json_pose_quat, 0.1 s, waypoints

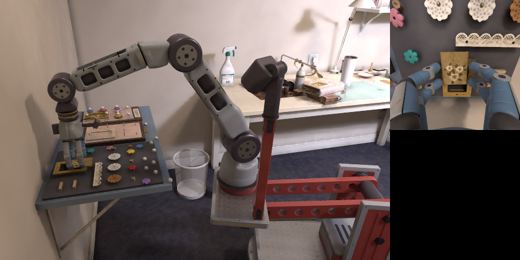R 867 233 861, 0 1 -100, -38 92 1, 54, tips 18 -35 146, 18 35 147, -18 35 147, -18 -35 147. Base. Camera 387 1019 1382, 9 -89 -44, -99 -11 0
{"arm": {"position": [0.867, 0.233, 0.861], "rotation": [0.001, -0.194, 0.981, 0.006], "gripper": 0.054, "thumb": [0.018, -0.035, 0.146], "index": [0.018, 0.035, 0.147], "middle": [-0.018, 0.035, 0.147], "ring": [-0.018, -0.035, 0.147]}, "base": [0.000, 0.000, 0.000]}

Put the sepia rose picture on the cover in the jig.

{"arm": {"position": [0.867, 0.232, 0.860], "rotation": [-0.004, -0.190, 0.982, 0.002], "thumb": [0.018, -0.036, 0.147], "middle": [-0.018, 0.035, 0.146]}, "base": [0.001, 0.000, 0.000]}
